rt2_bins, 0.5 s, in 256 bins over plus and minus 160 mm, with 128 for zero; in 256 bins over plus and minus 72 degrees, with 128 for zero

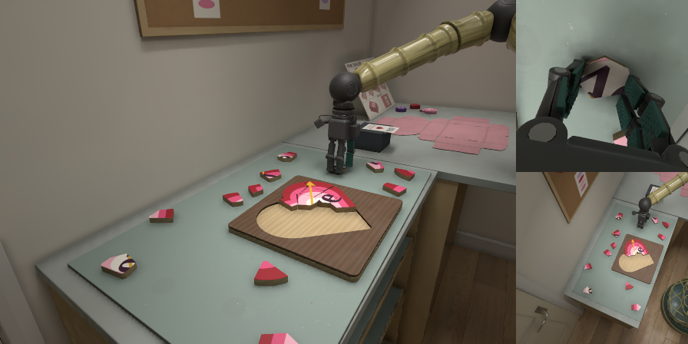R 660 -363 36, 0 0 -100, -16 -99 0, 55. Camera 409 546 417, 47 -78 -40, -86 -50 -4

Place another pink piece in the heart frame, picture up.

0 127 135 152 128 128 139 152
